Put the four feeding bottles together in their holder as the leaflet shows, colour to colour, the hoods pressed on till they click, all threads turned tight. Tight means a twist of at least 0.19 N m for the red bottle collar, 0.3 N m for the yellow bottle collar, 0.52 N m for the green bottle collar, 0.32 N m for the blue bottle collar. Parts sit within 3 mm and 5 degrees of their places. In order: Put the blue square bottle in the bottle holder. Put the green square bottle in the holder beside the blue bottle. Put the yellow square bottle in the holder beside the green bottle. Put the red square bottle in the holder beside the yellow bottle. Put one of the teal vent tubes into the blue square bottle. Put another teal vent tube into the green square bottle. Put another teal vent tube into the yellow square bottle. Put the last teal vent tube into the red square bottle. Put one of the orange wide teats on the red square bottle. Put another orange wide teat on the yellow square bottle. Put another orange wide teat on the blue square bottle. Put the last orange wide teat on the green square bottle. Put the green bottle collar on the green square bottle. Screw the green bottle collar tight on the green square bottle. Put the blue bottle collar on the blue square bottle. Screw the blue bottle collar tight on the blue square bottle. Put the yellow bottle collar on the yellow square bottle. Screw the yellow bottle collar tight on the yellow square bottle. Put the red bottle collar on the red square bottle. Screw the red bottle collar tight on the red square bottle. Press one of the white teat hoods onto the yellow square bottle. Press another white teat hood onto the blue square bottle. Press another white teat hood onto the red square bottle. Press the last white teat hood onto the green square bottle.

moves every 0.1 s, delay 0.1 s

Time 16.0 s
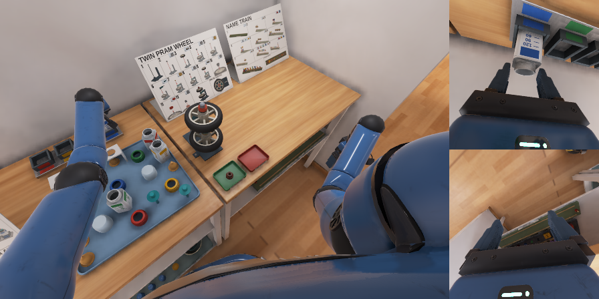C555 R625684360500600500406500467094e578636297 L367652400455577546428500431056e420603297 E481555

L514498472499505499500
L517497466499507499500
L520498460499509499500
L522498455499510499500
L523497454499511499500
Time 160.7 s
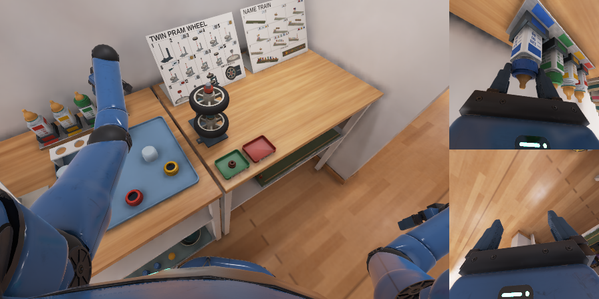C555 R671684291500600500401500512094e601636255 L376634417447580529452500412052e427604323 E507555

L501501502500538500500
L502501501500538500500
L502501501500538500500
L502500501500538500500
L502500501500538500500
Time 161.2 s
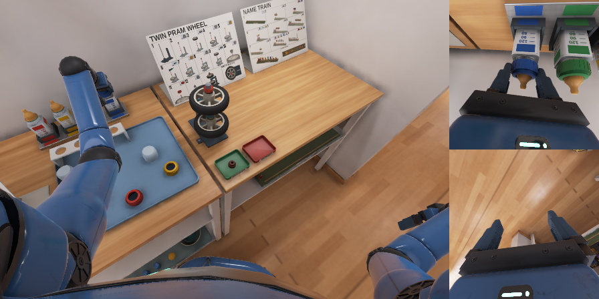C555 R671684291500600500401500512094e601636256 L377634418483580558404500472052e418612315 E507555

L502500500500538500500
L502500500500537500512
L502500500500529500500
L502500499500519500500
L501500499500509500500
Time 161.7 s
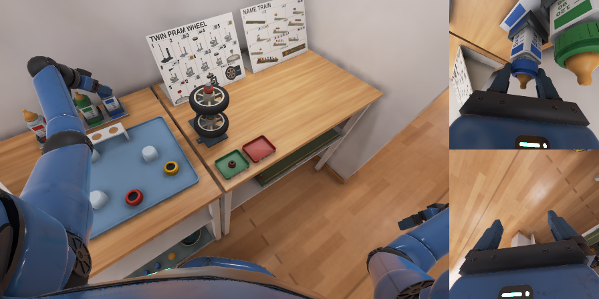C555 R671684291500600500401500512094e601636256 L377634418523580556408500538052e406597318 E507555

hold
hold
L499499500500500500500
hold
L500500500
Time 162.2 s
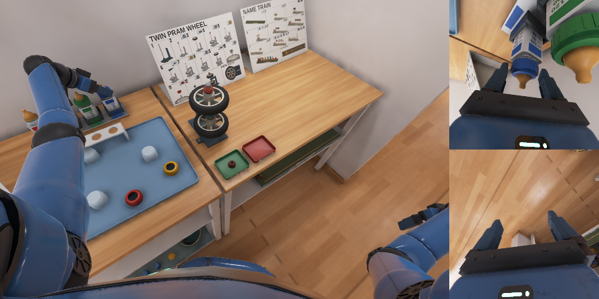C555 R671684291500600500401500512094e601636256 L378634418528579554411500546064e404592319 E507555

hold
hold
hold
L499500500500489500500
L499500500500476500500
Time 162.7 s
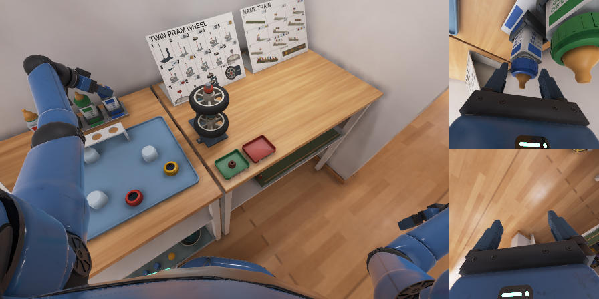C555 R671684291500600500401500512094e601636255 L378634418528580554411500546064e404592319 E507555

L499500500500468500500
L499499501500464500500
L499500500500462500500
L498500500500462500500
L498500500500462500500
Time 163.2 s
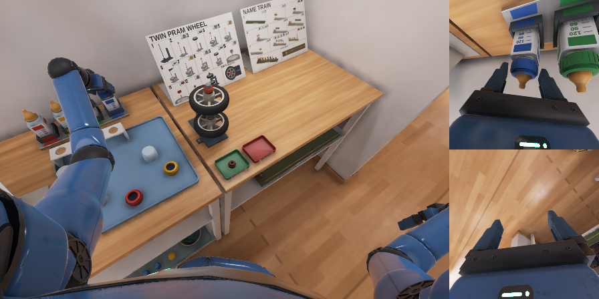C555 R671684291500600500401500512094e601636256 L377634418488580559402500481064e415611314 E507555

L498500500500462500500
L499500499500462500500
L499499499500462501500
L499499498500462501500
L499499498500464500481
